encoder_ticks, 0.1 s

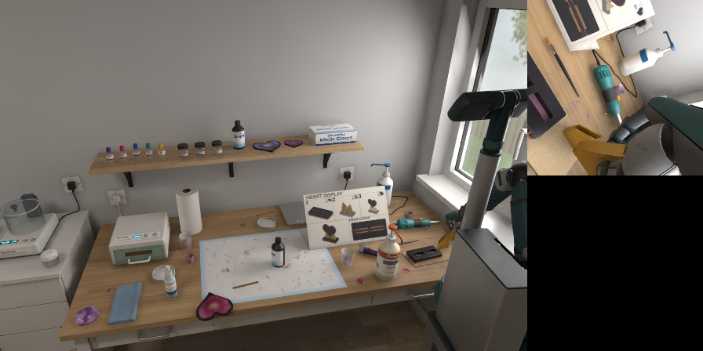R joints -80 32 110 -4 -33, 169 580 144, 35 10 -93, -28 96 0, 11, tips 15 34 124, 21 60 125, 4 60 125. Torso joints 611. Base. Camera -716 -750 1121, 3 89 -45, 100 -4 -2
1138,2418,3295,2001,1668,11,15,34,124,21,60,125,4,60,125,611,0,0,2048

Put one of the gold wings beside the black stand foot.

1133,2402,3310,2005,1689,0,17,54,116,21,46,120,4,53,122,611,0,0,2048
